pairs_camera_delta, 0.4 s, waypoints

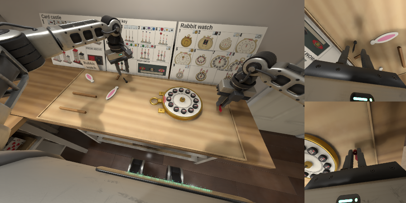R 323 11 476, 0 60 80, 96 22 -16, 13. L -158 -167 562, 0 60 80, -84 44 -33, 35. Base. Head 10 53. Camera 440, 0 -60 -80

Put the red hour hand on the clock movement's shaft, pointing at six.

R: position x=-70 y=-35 z=-22 rotation rx=-0.3 ry=-24.3 rz=-32.5 grip=-13 | L: position x=+0 y=+0 z=+0 | base forward=+0 left=+0 turn_left=+0.0
